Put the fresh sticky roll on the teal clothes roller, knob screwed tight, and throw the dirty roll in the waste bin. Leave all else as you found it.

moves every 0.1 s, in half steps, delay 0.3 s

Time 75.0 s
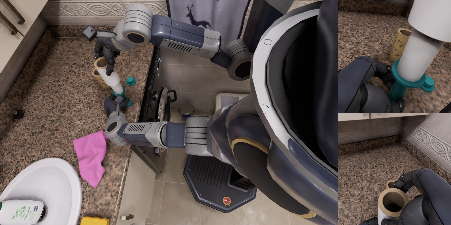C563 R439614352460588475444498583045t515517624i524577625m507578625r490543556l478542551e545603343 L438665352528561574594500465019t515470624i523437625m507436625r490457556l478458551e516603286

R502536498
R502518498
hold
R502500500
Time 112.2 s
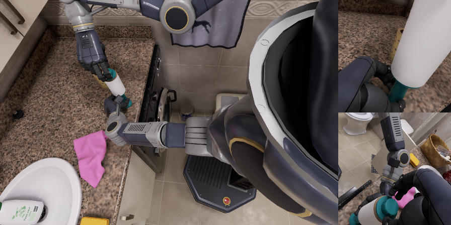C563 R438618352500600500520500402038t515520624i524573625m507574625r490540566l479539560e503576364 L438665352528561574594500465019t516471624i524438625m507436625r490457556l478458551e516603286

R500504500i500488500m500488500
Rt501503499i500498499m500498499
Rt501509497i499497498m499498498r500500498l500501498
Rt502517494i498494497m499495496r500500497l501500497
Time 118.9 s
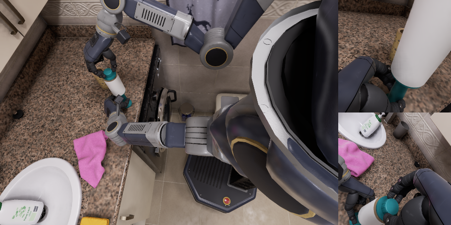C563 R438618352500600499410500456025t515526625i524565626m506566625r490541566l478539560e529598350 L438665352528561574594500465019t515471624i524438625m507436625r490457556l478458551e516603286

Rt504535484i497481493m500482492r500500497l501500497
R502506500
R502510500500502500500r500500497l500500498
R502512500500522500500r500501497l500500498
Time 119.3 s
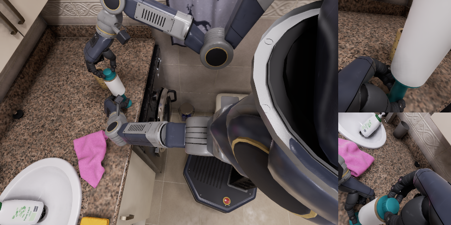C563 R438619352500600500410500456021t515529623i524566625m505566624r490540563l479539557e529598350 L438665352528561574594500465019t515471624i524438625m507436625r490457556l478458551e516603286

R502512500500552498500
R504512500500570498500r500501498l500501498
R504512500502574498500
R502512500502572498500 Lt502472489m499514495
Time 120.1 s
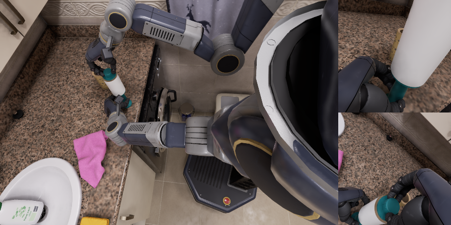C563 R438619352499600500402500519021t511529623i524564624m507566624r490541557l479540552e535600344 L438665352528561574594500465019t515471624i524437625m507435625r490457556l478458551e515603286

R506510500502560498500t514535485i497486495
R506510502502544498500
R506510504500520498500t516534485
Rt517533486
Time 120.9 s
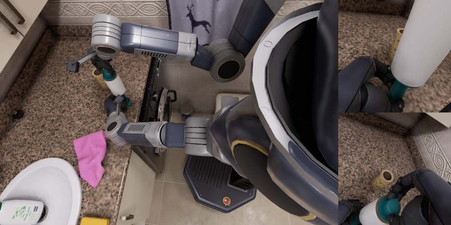C563 R438619352499600500428499570020t509529623i525562624m508567625r490543556l478542551e532596337 L438665352528561574593500464019t514470623i524437625m507435626r490457556l478458551e516603286

Rt498499500i500502500m500502500 L504502498t500502500i499498500m500499500
R506504500t499498499i500503500m500503500 L504498498t500503500i499497500m500497500
R506490500t500497499i500504500m500504500 Lt500503500i500497500m500497500
R504468500t503490500i500510500m500509500r500499502l500499501 L504496498t500509500i500491499m500491499r500502502l500501501
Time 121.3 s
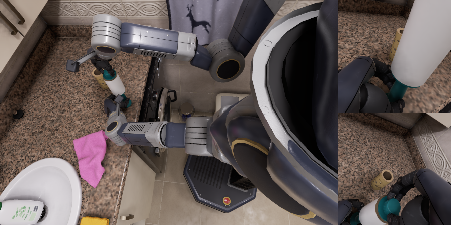C563 R438619352499600500429499570023t508527623i526563624m508568624r490543556l478542551e531596337 L438665352528562574593500464022t514471624i524436626m507433626r490457556l478458551e516603286

R488460516498502502500t505482501i499519500m499517500r500498506l501498505 L498486488t500517501i500483500m500484500r500502506l501502505
R467464537496502506500t505477502i499524501m499522501r500499505l500499504 L493474472m500486500r500500505l500501504
R449478555492500508500t504483501m499514501r500499503l501499503 L491460450498496500500r500501503l501502504
R440490565490500510500t503491500i499509500r500500502l501498503 L496446432494488500500t501504500i500497500r500500502l500501504
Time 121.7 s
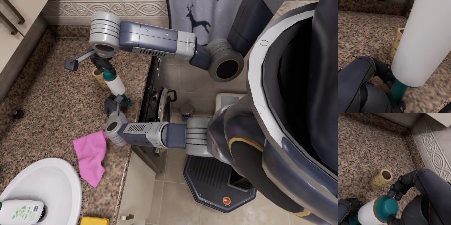C563 R438615352500600500429500571037t509521623i525571625m508575625r490542557l478541551e529595336 L438664351528562574594500465035t514478624i524429625m507427625r490459557l478459551e517604285

R438500571490502512500m499501500l501498503 L510444430490478500500l501501504
R438504569490502514500r500500502 L526450437486470500500r500500502l500500503
R442518565488500514500r500500502 L533456445486468500500r500500502
R446536563488502516500r500500502l500501501 L535458451486466500500
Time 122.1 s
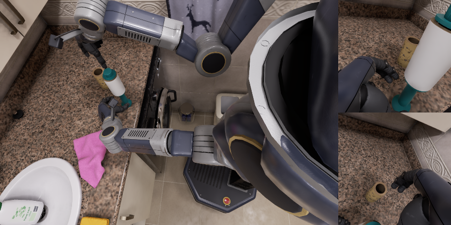C563 R426612364494600493430501571076t514501624i524592625m507592626r490541562l479539556e519590341 L436655339523564573596499471060t515490625i524416626m507415626r491459562l479461557e526607274

R459560549486502518500r500500502 L535460453486466500500r499500502
R475578531486502518500l500501501 L535460455486466500500
R492588518486502518500l501500501e518518512 L537462455486466498500
R500586506488502516500r500499501 L537462453486466498500r500500501
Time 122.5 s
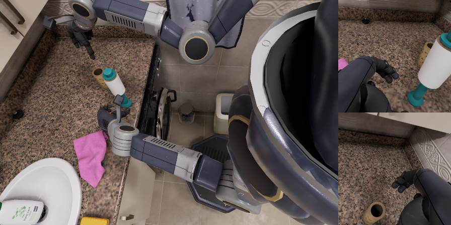C563 R413617378484598484430501572076t515501624i524592625m506593626r490541564l478538558e513586348 L443646327505573568600497496060t515491624i524416626m507415626r490459564l478461559e536607250

R506572500490502512500 L535464453486466500500
R506556500492500510500 L533466453486466500500
R504536500 L529470459486470498500
L523476469488476498500
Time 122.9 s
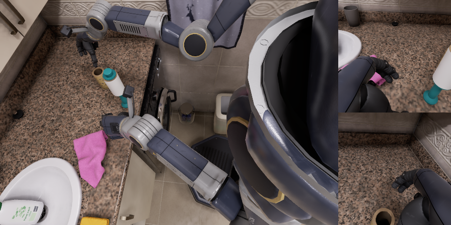C563 R410635381474593474431501572076t515501624i524592625m506593626r490540566l479539559e517590350 L450637316489580560598498521060t515491624i524416626m507415626r490459566l478461559e541603238

R502502500500502502500 L512486480494484500500
hold
R504498500500500500500 L502502498498498498500
hold
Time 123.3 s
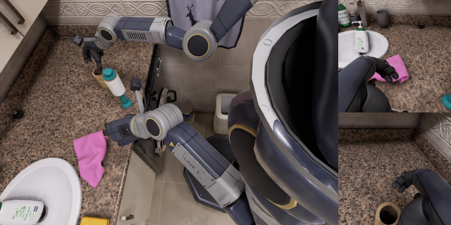C563 R410642381471591472431500572076t515501624i524592625m506593626r490540566l479539559e518591351 L455631308478584549591500541060t515491624i524416626m507415626r490459566l478461559e543602236

hold
hold
hold
R504518498t500505500i500495500m500495499
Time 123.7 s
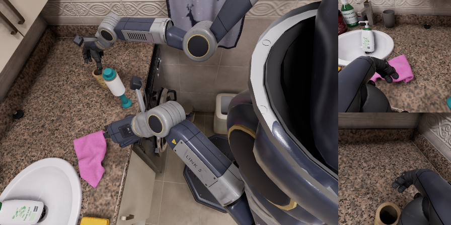C563 R410642381471591472431500573076t515501624i524592625m506593626r490540566l479539559e518591351 L455631307478585548591500542060t515491624i524416626m507415626r490459566l478461559e543602236

R504540498
R504552500t500502500i500499500m500500499
R504552500t500508500i500496500m500497500r500500499
R504544500t500501500i500499500m500499500r500501500
R502532500m500498501
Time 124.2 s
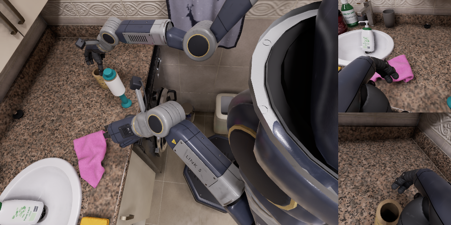C563 R410648381471591472431500573068t515505624i524588625m506588625r490540566l479539559e518591353 L455631307478585548591500542060t515491624i524416626m507415626r490459566l478461559e543602236

R502514500r500500501
hold
hold
hold
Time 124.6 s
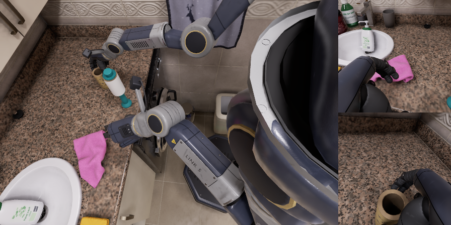C563 R410657381471591472431500573065t515507624i524587625m506588625r490541566l479539559e517591355 L455631307478585548591500542060t515491624i524416626m507415626r490459566l478461559e543602236

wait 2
Rt500510500i500491500m500492500
Rt500513500i500487500m500488500
Rt500513500i500488500m500488500
Rt500501500i500501500m500500499r500500499
Rt501507500i499500500m500500499r500500498l500501499
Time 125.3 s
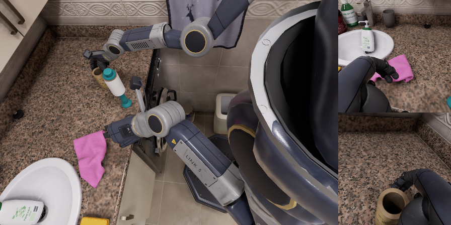C563 R410657381471591472431500573057t515511624i524583625m506583626r490540566l479539559e517591355 L455631307478585548591500542060t515491624i524416626m507415626r490459566l478461559e543602236

Rt501514498i499496499m500497498r500500497l500500497
R508484500t501515498i499493499m500494499r500500497l501500497
R518456498t501516497i499489498m500490498r500500497l501500497
R544446495500502500500t501516497i499489499m500489498r500500497l501501497
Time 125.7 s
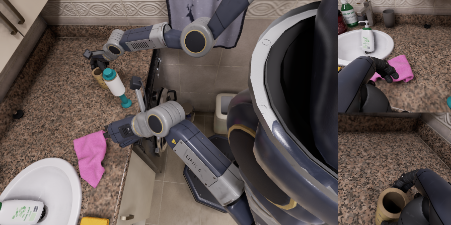C563 R410657381471591472431500573049t515516624i524579625m506580625r490540565l479539559e517591354 L455631307478585548591500542060t515491624i524416626m507415626r490459566l478461559e543602236

R580460490500504500500r500500497
R604476489500506500500r500500497l500500498
R610482489500506500500t501517497m500492499r500501497l500500498
R610482489498506500500
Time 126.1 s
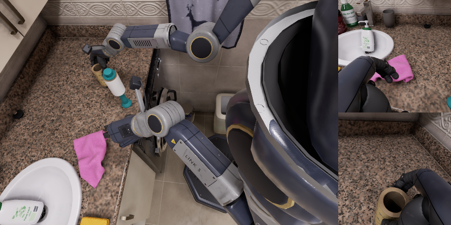C563 R417649380470591473432500574045t515517624i523577625m506578625r490540561l479540555e528598350 L454631307478585548591500542060t515491624i524416626m507415626r490459566l478461559e543602236

R608484489498506500500
R608484489500506500500m500492498r500501498l500501499
R608484489498506500500
R606484491498504498500
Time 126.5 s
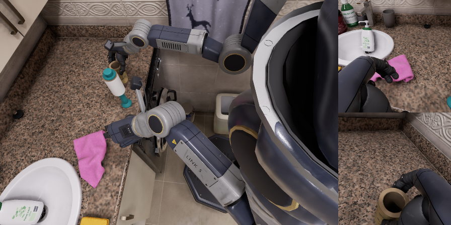C563 R437645378469591474436500576045t515517624i523577625m506577625r490541558l479540553e547605350 L455631307478585548591500542060t515491624i524416626m507415626r490459566l478461559e543602236

R602484488500504498500r499501499l500501499
R590486490500504500500
R572490492498504500500e569480554
R548494493
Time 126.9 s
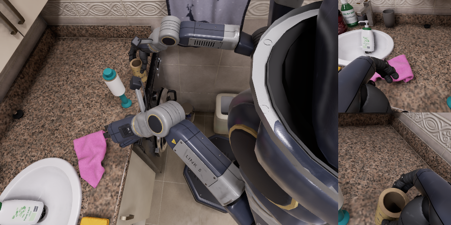C563 R463640376467591476439499579045t515517624i523577625m506577625r490542557l478541552e577607364 L455631307478585548591500542060t515491624i524416626m507415626r490459566l478461559e543602237

R522498499
hold
hold
hold
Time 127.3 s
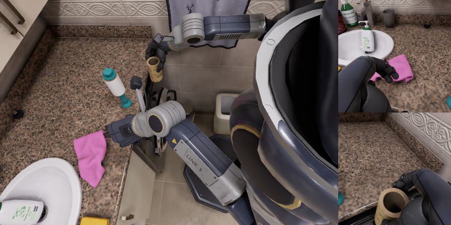C563 R477638374467591476441500581045t515517624i523577625m506577625r490542556l478542551e588604373 L455631308478585548591500542060t515491624i524416626m507415626r490459566l478461559e543603237

B497501500
B487504499
B474508498
L510496492 B461512497
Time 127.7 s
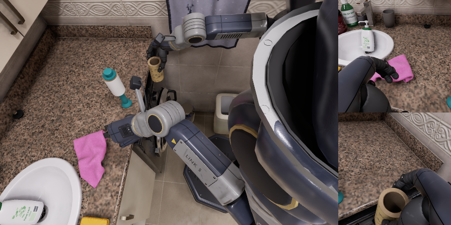C563 R476639374467591476441500581045t515517624i523577625m506577625r490542556l478542551e588604372 L455631307478585548591500542060t515491624i524416626m507415626r490459566l478461559e543603236

B451515497
B445518496
B444518496
B446517496
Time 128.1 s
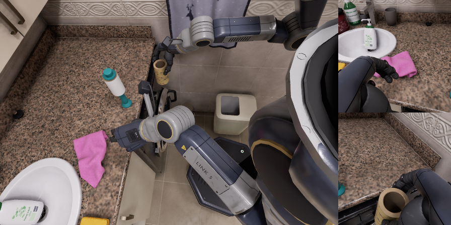C563 R487639368467591476442501581045t515517624i523577625m506577625r490542556l478542551e602603363 L465631301478585548591500542060t515491624i524416626m507415626r490459566l478461559e556602226

B451515497
B459513497
B471509498
B485505499
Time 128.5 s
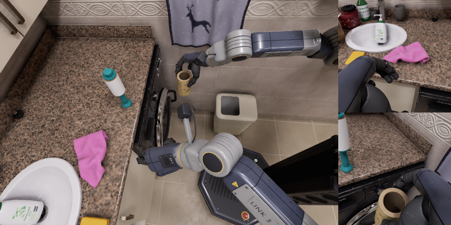C563 R509638351466591477443500582045t515517624i523577625m506577625r490542556l478542551e622604346 L486631285478585549591500541060t515491624i524416626m507415626r490459566l478461559e575602211

hold
hold
hold
hold
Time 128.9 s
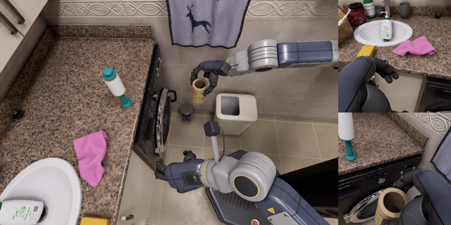C563 R519638344466591477443499582045t515517624i523577625m506577625r490542556l478542551e629604341 L496630278478584549592500540060t515491624i524416626m507415626r490459566l478461559e581603206

hold
hold
hold
R500506500e498508498 L500506500e500508502
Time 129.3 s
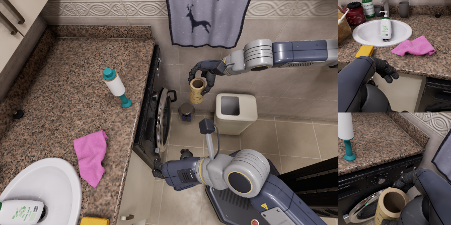C563 R517639346467591476443500582045t515517624i523577625m506577625r490542556l478542551e628604341 L493631280479585548592500540060t515491624i524416626m507415626r490459566l478461559e581602206

R498514502e498514498 L498514502e500514502
R500520500e500520500 L500520502e500520500
R502524500e500526500 L502524500e500526500
R502530498e500534500 L502530498e500534500
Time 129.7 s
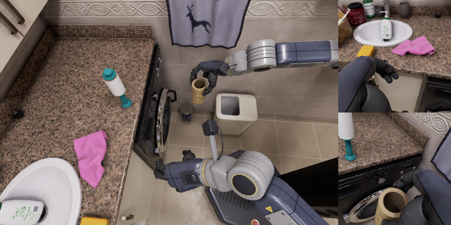C563 R518640345466591477443500582045t515517624i523577625m506577625r490542556l478542551e629605341 L495632279479585549592500540060t515491624i524416626m507415626r490459566l478461559e581604206

R502536498e500538500 L502536498e500538500
R502542498e500540500 L502542498e500540500
R502548500e502540500 L502548500e500540498
R502548500e502540500 L502548500e500540498
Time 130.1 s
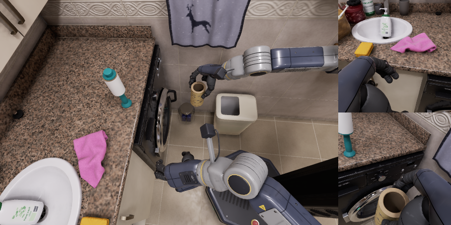C563 R518646345466591477443500582045t515517624i523577625m506577625r490542556l478542551e629612341 L494638279479585549592500540060t515491624i524416626m507415626r490459566l478461559e581611206

R502540500e500540500 L502542500e500540500
R502538498e500540500 L502540498e502540500
R502538498e500540500 L502538498e500540500
R502540498e500540500 L502540498e500540500
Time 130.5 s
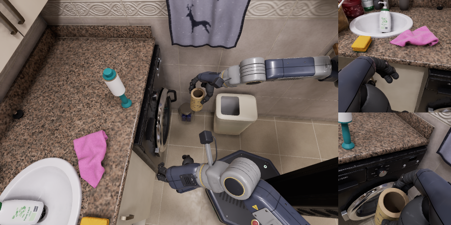C563 R518657346467591477443500582045t515517624i523577625m506577625r490542556l478542551e629621341 L494649279479585549592500540060t515491624i524416626m507415626r490459566l478461559e581620206

R502536500e500540500 L502536500e500540500
R502536500e500540500 L502538500e500540500
R502536500e500540500 L502536500e500540500
R502540498e500540500 L502540498e500540500
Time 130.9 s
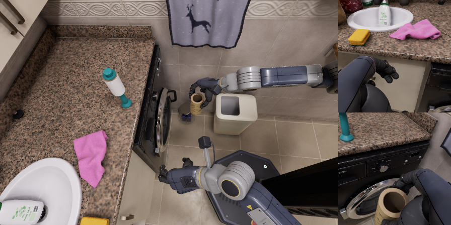C563 R518666345467591477443500582045t515517624i523577625m506577625r490542556l478542551e629630341 L494658279479585549592500540060t515491624i524416626m507415626r490459566l478461559e581628206

R502538498t503517497i500491499m499492498r500501499e500540500 L502538498e500540500
R502538500e500540500 L502538498e500540500
R502540500e500540500 L502540500e500540500
R502540498e500540500 L502540500e500540500
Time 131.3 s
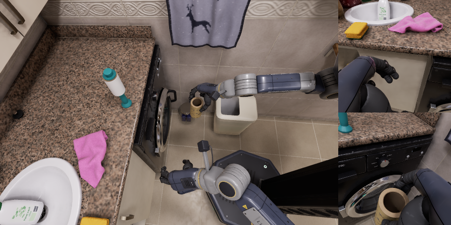C563 R518674345467591477443500582045t515517624i523577625m506577625r490542556l478542551e629639341 L494667279479585549592500540060t515491624i524416626m507415626r490459566l478461559e581637206

R502538498e500540500 L502538500e500540500
R502536500e500540500 L502538498e500540500
R502536500e500540500 L502538498e500540500
R502538498t500517497m500493499e500540500 L502536500e500540500
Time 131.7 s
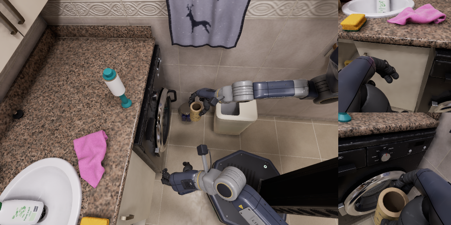C563 R518683345467591477443500582045t516517624i524577626m505577625r490543556l478542551e629647341 L494676279479585549592500540060t515491624i524416626m507415626r490459566l478461559e581646206

R502538498e500540500 L502536500e500540500
R502540500e500540500 L502540500e500540500
R502540500e500540500 L502540498e500540500
R502538500e500540500 L502538498e500540500
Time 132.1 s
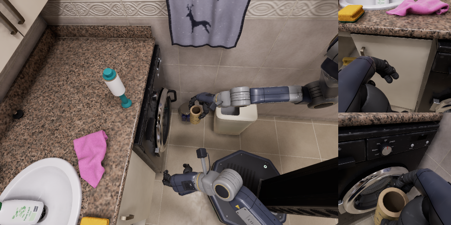C563 R518692345467591477443500582045t515517624i524577626m505577625r490543556l478542551e629656341 L494684279479585549592500540060t515491624i524416626m507415626r490459566l478461559e581655206

R502538500e500540500 L502540498e500540500
R502538500e500540500 L502540500e500540500
R502540498e500540500 L502540500e500540500
R500540498e500540500 L502540500e500540500
